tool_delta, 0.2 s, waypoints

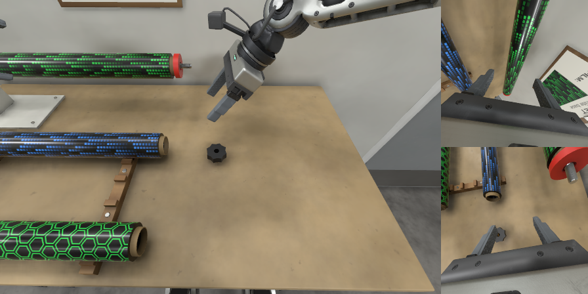R -16 268 346, -58 81 -1, -5 -2 100, 76. L -412 162 364, 44 61 65, 2 -73 68, 84. Base. Head 0 51. Camera 388, 0 78 63, 100 0 0

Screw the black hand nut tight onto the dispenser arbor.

R498483502501482499500 L500500500 E500500
